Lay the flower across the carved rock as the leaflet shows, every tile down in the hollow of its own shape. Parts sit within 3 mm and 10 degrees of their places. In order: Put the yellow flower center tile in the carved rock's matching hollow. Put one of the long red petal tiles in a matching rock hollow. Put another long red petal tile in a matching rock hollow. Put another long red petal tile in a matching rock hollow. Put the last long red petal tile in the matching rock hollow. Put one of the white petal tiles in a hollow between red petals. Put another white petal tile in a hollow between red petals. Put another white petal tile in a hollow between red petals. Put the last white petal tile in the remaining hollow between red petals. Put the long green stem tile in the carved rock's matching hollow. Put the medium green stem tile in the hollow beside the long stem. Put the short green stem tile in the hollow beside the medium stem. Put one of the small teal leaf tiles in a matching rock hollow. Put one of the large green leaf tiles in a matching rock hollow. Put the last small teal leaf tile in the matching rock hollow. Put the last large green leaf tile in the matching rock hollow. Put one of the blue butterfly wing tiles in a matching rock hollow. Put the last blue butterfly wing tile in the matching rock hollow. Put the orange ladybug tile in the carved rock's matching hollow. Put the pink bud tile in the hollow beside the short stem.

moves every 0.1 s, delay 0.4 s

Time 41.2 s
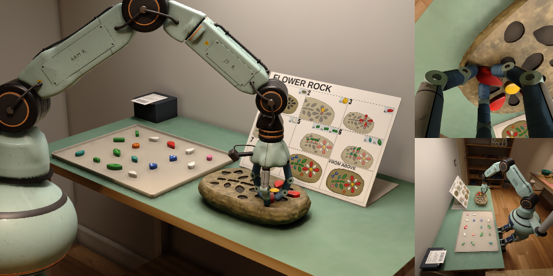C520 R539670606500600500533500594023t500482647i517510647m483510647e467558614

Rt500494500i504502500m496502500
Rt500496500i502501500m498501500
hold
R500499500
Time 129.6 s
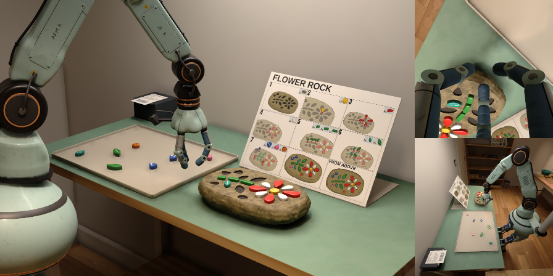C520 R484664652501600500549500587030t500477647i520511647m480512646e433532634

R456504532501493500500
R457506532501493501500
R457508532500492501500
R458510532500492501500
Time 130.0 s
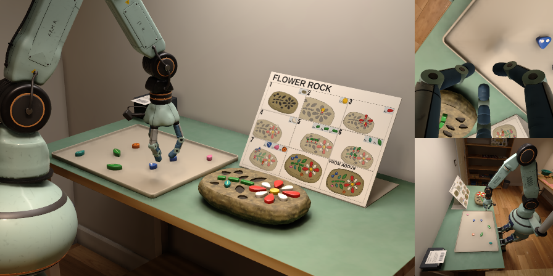C520 R465665665501600499538500592030t500477647i520511647m480512646e425529638

R458512531501493501500
R463514528501493501500
R470515523501494501500
R479517516501496501500
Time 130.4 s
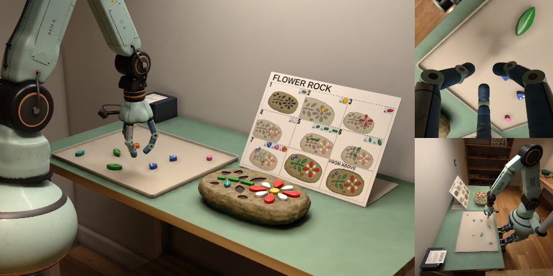C520 R449667677501600499529501596030t500477647i520511647m480512646e420529643

R488515509500497501500
R495509504
hold
R500500500501500500500
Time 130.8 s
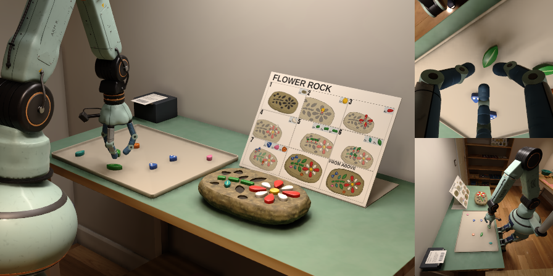C520 R434673688501600500520500598030t500477647i520511647m480512646e417532651

hold
hold
R500505501t500497499i503502500m497502500
R500511501
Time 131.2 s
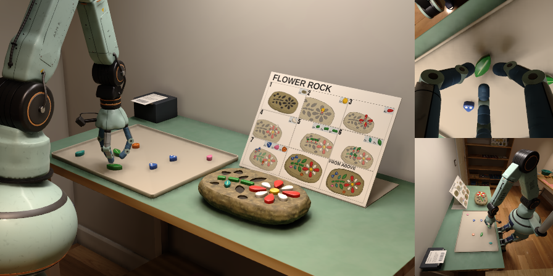C520 R431677690500600500518500598030t500477647i520511647m480512646e418535656

R500513500
R500512500t500499500
R500509500
R500506500
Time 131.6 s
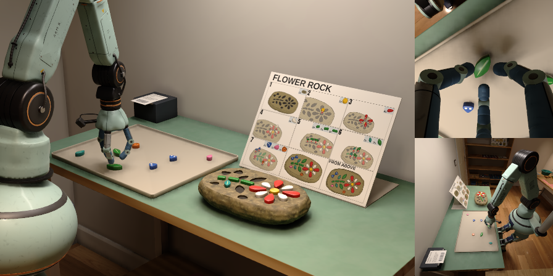C520 R431678690500600500518500598033t500476647i521512647m479512646e418535656

hold
hold
hold
Rt500504500i496497500m504498500
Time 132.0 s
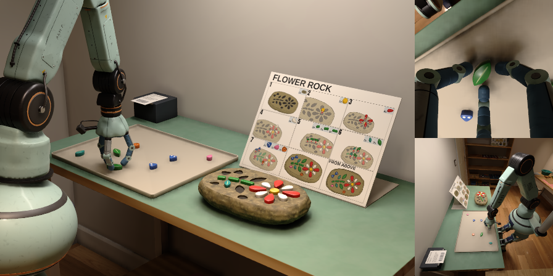C520 R431683690500600500518500598037t500474646i523513647m477513646e420539660

hold
Rt500504500i496497500m504498500
Rt500504500i495498500m504497500
Rt500504500i495498500m504497500
Rt500501500i499500500m501499500
Rt500503499i496497498m504497498
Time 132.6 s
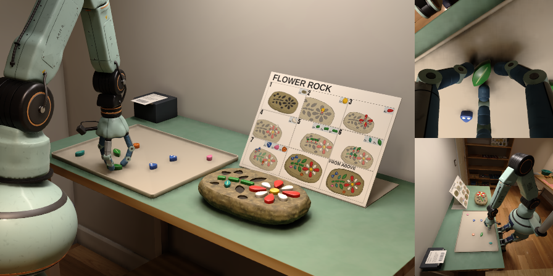C520 R432683690500600500518500598030t500477646i520511647m480512646e420539661

Ri496497497
R501497499
R501490499
R506482497500499500500
R515476492500498500500
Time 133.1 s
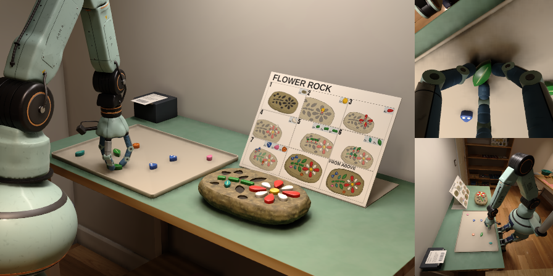C520 R431683690500600500518500598026t500479647i518510647m482511647e420539661

R528475486500496500500
R538477482500494500500
R545481479500493500500
R548484477499492500500
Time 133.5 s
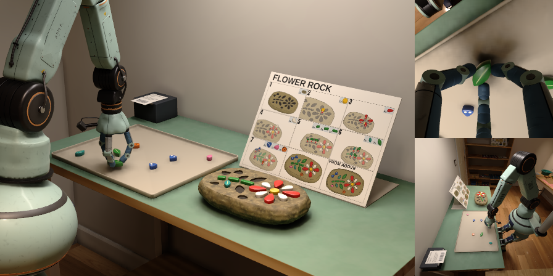C520 R433679689500600500517500599026t500479647i517510646m482511647e419536657

R548488476499493500500t500503498i498498499
R550490476499493499500
R551493475499492499500
R550495476500492499500
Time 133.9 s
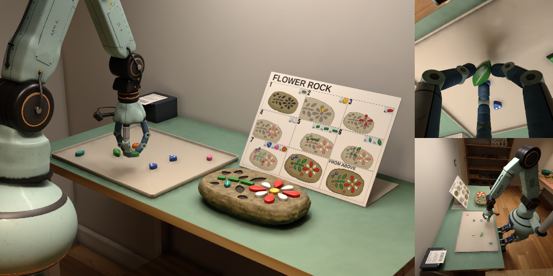C520 R450668681500600501508499600026t500479647i517510646m482511647e422531645

R550497476500493499500
R551498475499493499500
R551499475499493499500
R550500476499492499500
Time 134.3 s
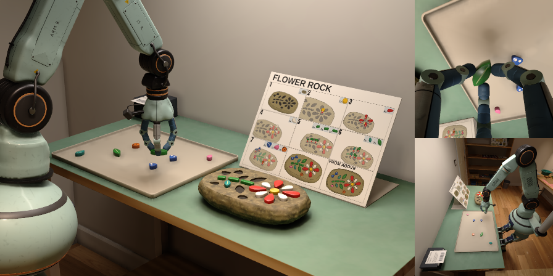C520 R472664670499600500496500600026t500478646i518510646m482511647e430532640

R550500476499492499500
R550500475500493500500
R550501475500493500500
R549501476500493499500
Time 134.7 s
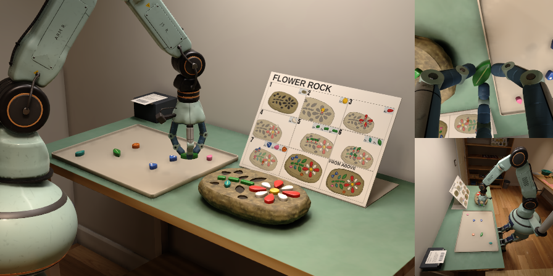C520 R494663660500600500486499599026t500478646i518510646m482511647e440537637

R547501477500493499500
R542502479500494499500
R534505483499495499500
R523507489499496499500
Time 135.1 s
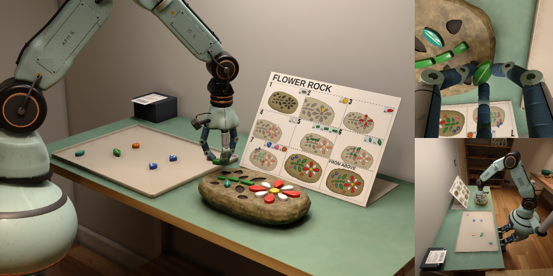C520 R515663649499600500474499597026t500478646i518510646m482511647e453545633

R513506494
R505503498500499499500
hold
hold
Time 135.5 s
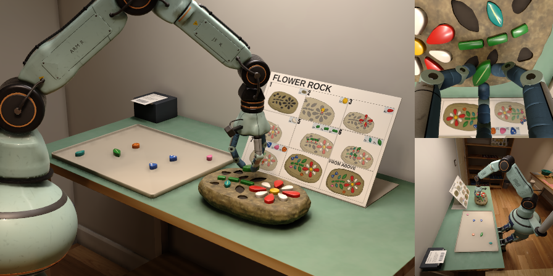C520 R531664642499600500467500594026t500478646i518510646m482511647e460552630

R499503501
R499506501500499500500
R499508500
R500507500
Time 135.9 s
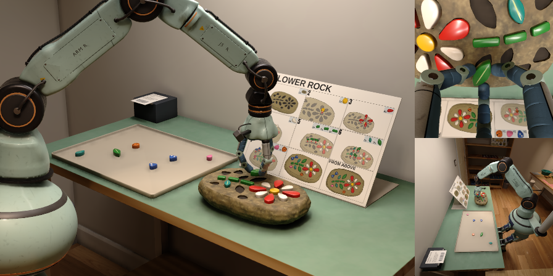C520 R534666640500600500464500593026t500478646i518510646m482511647e463555630

R500506500
R500504500
hold
R500501500
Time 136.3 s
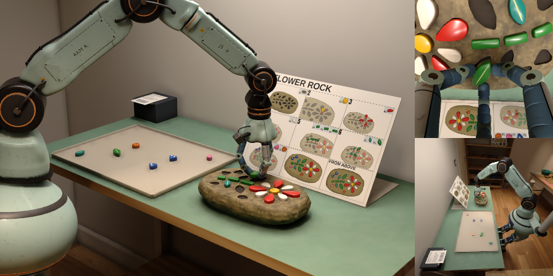C520 R534668640500600500464500593026t500478646i518510646m482511647e464556630

hold
hold
Rt500503499m502498498
Rt500501500i499500500m501499500
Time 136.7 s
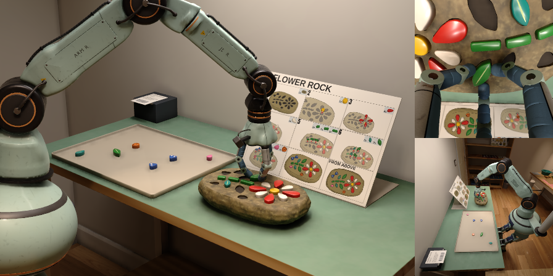C520 R534670640500600500464500593026t500478646i518510646m482511647e464556630

R500499500t500499500i501501500m499501500
Rt500497500i502501500m498501500
Ri502501500m498501500
Rt500499500i502501500m498501500
R499499500i502501500
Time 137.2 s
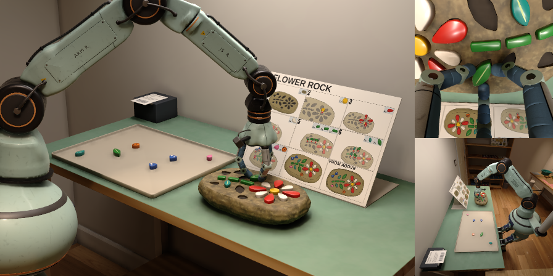C520 R534670640500600500464500593026t500478646i518510646m482511646e464556630

R498494501
R495488503i501501500
R484486510500499500500t500499500
R472488517500498500500
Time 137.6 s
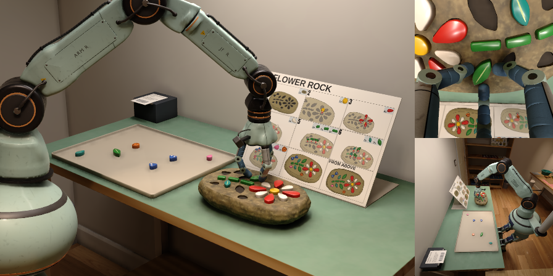C520 R534670640500600500464500593031t500476646i520511646m479512647e464556630

R461492523500497500500
R455497526500496500500
R452500527500496501500
R451500528500496501500
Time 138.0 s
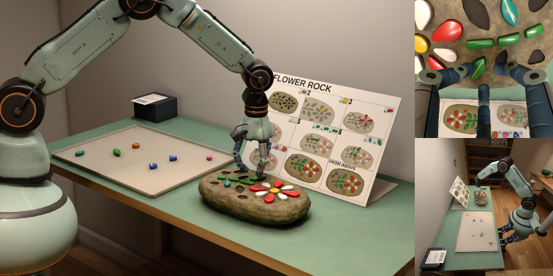C520 R529665643500600500463500593033t500475646i521512646m479512647e458550632

R452500528500495501500
R451500528500495501500
R452500528500496501500
R451500528501496500500
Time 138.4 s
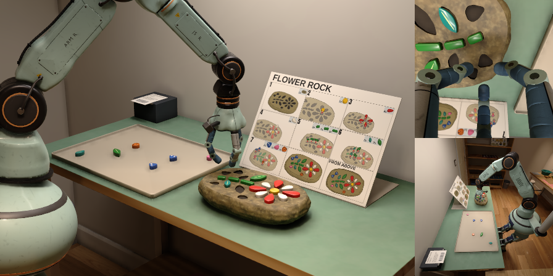C520 R512664653500600500458500591033t500475646i521512646m479512647e449543636

R451500528501496500500
R452499527500496501500
R452500528500496501500
R452500528500496501500
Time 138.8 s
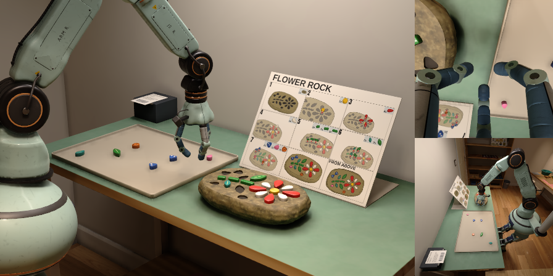C520 R491664665500600499452501588033t500475646i521512646m479512647e438537640

R452500528500496501500
R451500529501495501500
R452501528501495501500
R452502528500496501500
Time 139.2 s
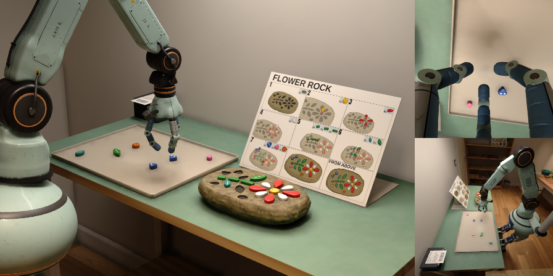C520 R467664678501600500446501584033t500475646i521512646m479512647e425532644

R453503528500496501500
R451505529501496501500
R451506529501496501500
R452507528500496501500
